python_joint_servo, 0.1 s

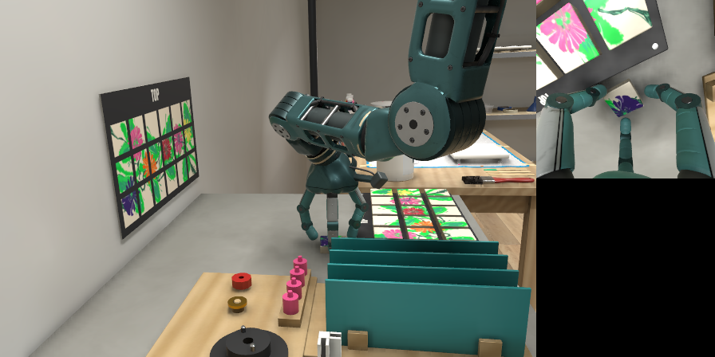R joints 41 2 92 -39 -103 -81, 258 -243 25, 0 1 -100, 83 56 0, 64, tips 0 -40 152, 35 20 152, -35 20 153. Torso joints 838. Base. Camera 205 553 366, 20 -94 -27, -98 -19 -5
arm.servo_j([0.712, 0.042, 1.599, -0.688, -1.794, -1.418])
arm.gripper.move(0.064)
arm.move_thumb(0.000, -0.040, 0.152)
arm.move_index(0.035, 0.020, 0.152)
arm.move_middle(-0.035, 0.020, 0.153)
torso.move(0.838)
base.move(0.000, 0.000, 0.000)

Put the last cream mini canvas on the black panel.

arm.servo_j([0.712, 0.043, 1.571, -0.684, -1.772, -1.400])
arm.move_middle(-0.036, 0.020, 0.153)
